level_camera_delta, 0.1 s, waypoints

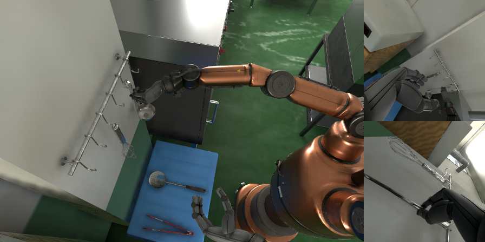R -177 672 490, -92 23 31, -35 -12 -93, 0, tips 13 36 103, 14 46 105, 6 38 53, -8 28 79. L 56 523 101, -27 -9 96, 83 -53 18, 46, tips 12 -10 104, 18 -68 105, 3 -68 105, -11 -69 102. Camera 2175, 0 87 49, 100 0 0

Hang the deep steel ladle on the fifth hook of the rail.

R499513500499500500500t505532480i507469480m500499500r500500500 L500501500500500499499t500500500i500500499m500500500
